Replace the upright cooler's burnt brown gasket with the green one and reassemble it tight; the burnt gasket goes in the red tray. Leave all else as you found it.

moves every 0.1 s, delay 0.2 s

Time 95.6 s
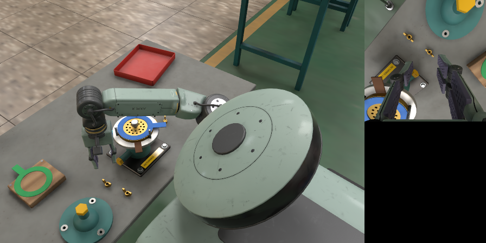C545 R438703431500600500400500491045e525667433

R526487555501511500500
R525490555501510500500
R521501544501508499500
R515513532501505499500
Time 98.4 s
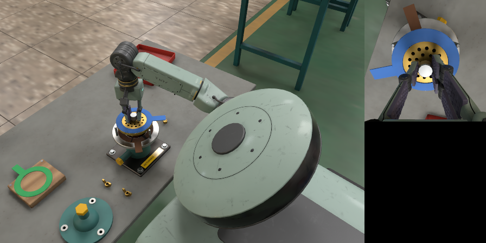C545 R454691463500600500401500512024e531665430

R500468500
R498469501e488483495
R494470504e486481493
R491474508e483480492
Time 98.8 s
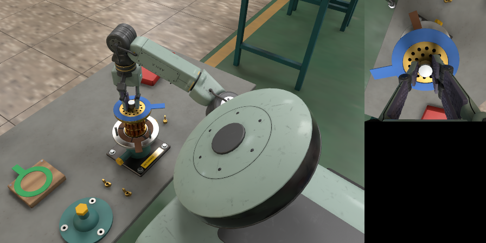C545 R454680464500600500401500512024e526658428

R490478513e479481493
R492484515e481486495
R496487516e484490496
R502490517e490494496
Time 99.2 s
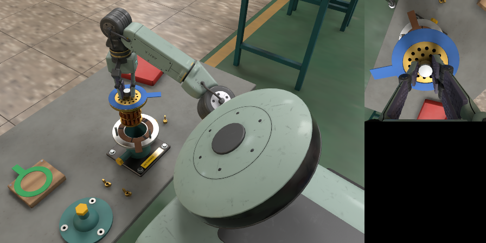C545 R450671469500600500401500512024e517651426

R510492519e494495497
R519493520e500495496
R528493520e507496495
R536494519e513498495
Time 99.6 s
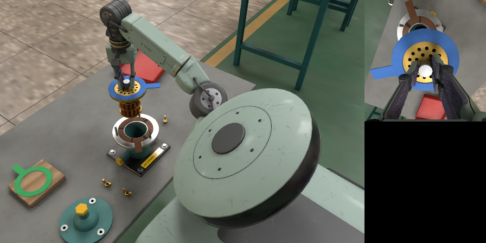C545 R454669477500600500401500512024e515649425

R538495517e515499496
R532501513e516503498
R523507508e515508501
R522516507e520515503
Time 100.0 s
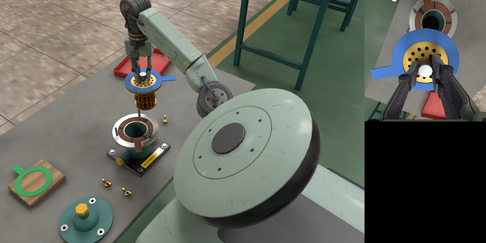C545 R469669485500600500401500512024e522649424

R527523507e525517502
R532528508e529517499
R534530509499500500500e529517497
R535531509e528517496
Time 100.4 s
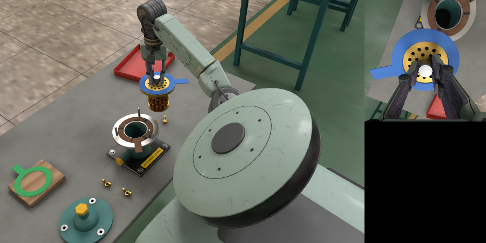C545 R481681489500600501401500512024e533657425

R536532508e528518495
R536532508e526518494
R533531507e523517494
R529529505e520517495
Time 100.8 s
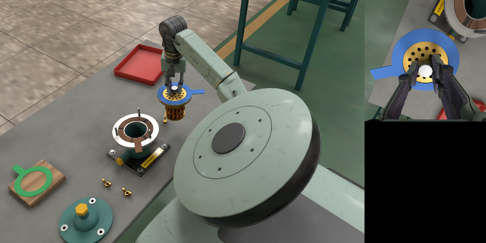C545 R494695492500600500401500512024e546665423

R522525504e515515496
R514518502e510510497
R508512501e506506498
R503507500e503504499
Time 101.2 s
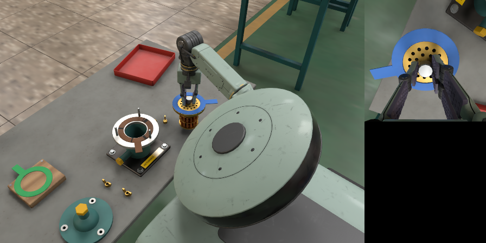C545 R506709494500600500401500512024e553672421

R502504499e502503499
R500499499e501499498
hold
hold
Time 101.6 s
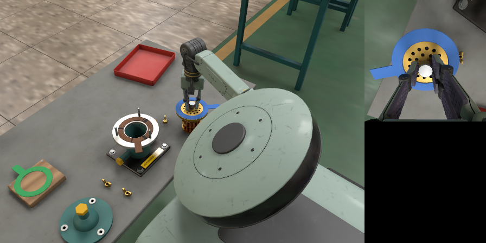C545 R507713495500600500401500512024e555674421

R500500500500500500520
hold
hold
hold
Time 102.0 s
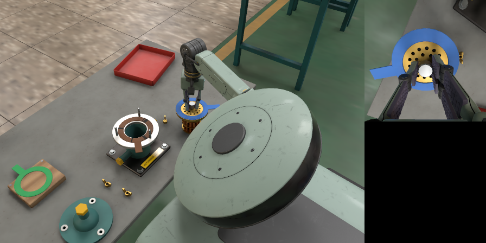C545 R507713494500600500401500512032e555674421

hold
hold
R500494500
R500481499
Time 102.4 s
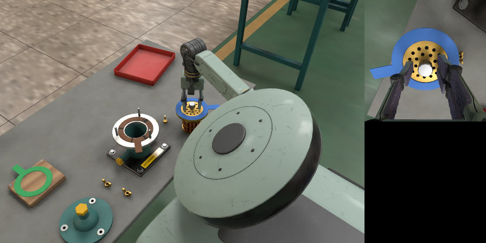C545 R507713495500600500401500512044e554674421

R493473491500499500500
R482474477500498500500
R471479464500496500495
R464487454500493500500
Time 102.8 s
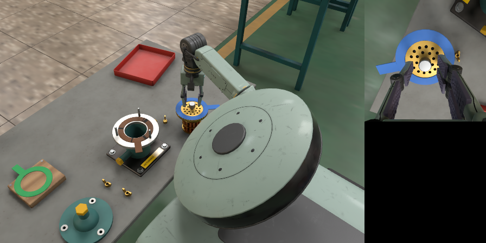C545 R503704490500600500401500511044e554669420

R461492451499492500500
R460494450499492500500
R463495454499492500500e496491498
R470496462499493500500
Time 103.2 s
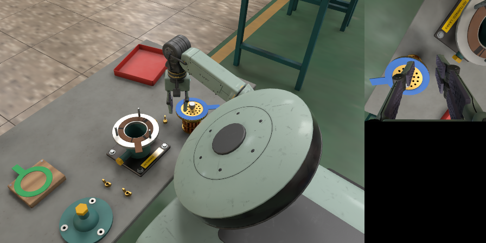C545 R487699469500600501400500499039e555665417

R471500464499493501500
R467504460499493501500
R465511457499493500500
R466518459499493500500e488498508
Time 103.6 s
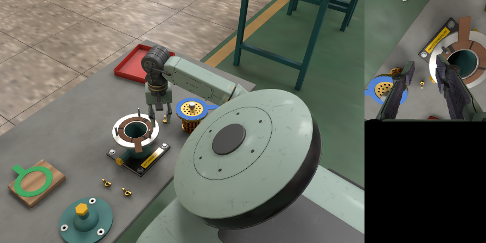C545 R475699455500600501401500490039e552663417

R473520466499495501500e490500507
R481516476499497501500e493501505
R490509487
hold
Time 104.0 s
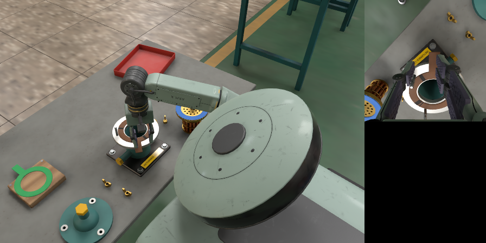C545 R462706438501600500402501481039e548662420

R499500500
hold
R500500500500499500500
hold
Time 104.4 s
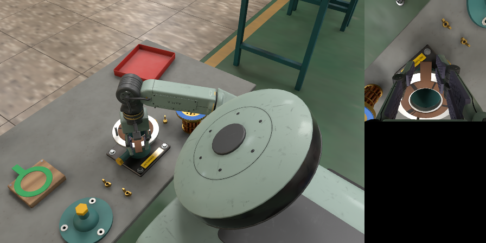C545 R460707436500600500402500481039e547662421

R500500500500500500500
hold
hold
R500501501
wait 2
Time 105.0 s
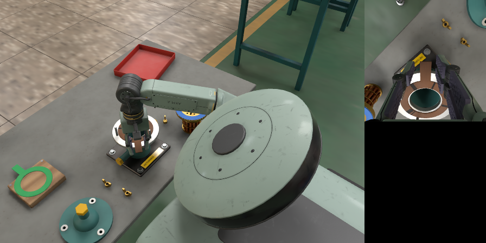C545 R460707436500600500402500480039e547662421

hold
R499507500
R499513499
R500511499
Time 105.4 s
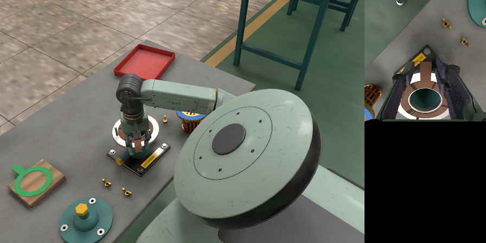C545 R460709436500600500402500480039e547663421

R500505500
R500501500
hold
R500500500500500500461
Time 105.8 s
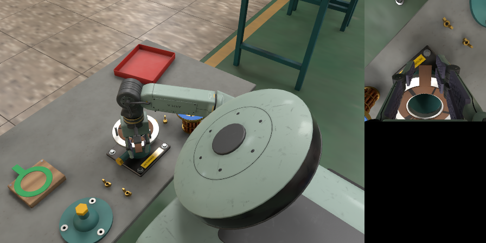C545 R460712436500600500402500480039e547664422

hold
hold
hold
hold
hold
